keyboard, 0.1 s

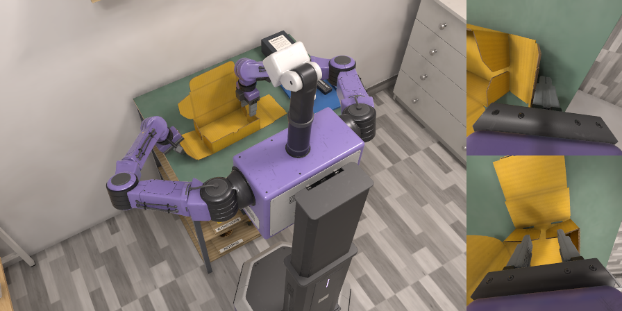R -25 1402 1250, -1 100 0, 52 0 -85, 51. L -292 1446 1085, 30 93 21, -78 37 -50, 0. Base. Camera 1475, -5 81 59, 100 6 0

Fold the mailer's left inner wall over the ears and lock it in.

L> z5
